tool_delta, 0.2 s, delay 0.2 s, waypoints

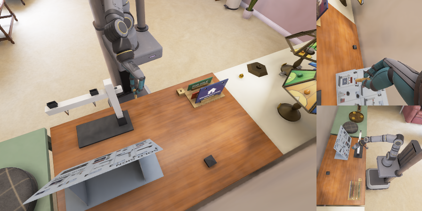R -81 499 400, -18 93 -32, 79 -6 -61, 5, tips 13 31 105, 18 49 105, 3 48 106. Base. Camera 1515, 2 84 55, 100 -2 0

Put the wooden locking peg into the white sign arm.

R467460468521498507495t500510497i499493498m500495498 B500499500
